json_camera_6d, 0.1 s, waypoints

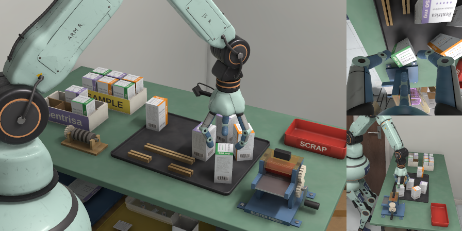R 134 62 1385, 0 88 48, 91 -19 36, 65, tips 0 -41 146, 35 20 146, -35 20 146. Base. Camera 843, 0 -88 -48
{"arm": {"position": [0.134, 0.062, 1.385], "rotation": [-0.408, -0.442, 0.799, 0.913, -0.194, 0.359], "gripper": 0.065, "thumb": [0.000, -0.041, 0.146], "index": [0.035, 0.020, 0.146], "middle": [-0.035, 0.020, 0.146]}, "base": [0.000, 0.000, 0.000]}

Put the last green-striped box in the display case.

{"arm": {"position": [0.134, 0.063, 1.385], "rotation": [-0.408, -0.437, 0.802, 0.913, -0.196, 0.358], "gripper": 0.066, "thumb": [0.000, -0.041, 0.146], "index": [0.036, 0.020, 0.146], "middle": [-0.036, 0.020, 0.146]}, "base": [-0.001, 0.000, 0.000]}
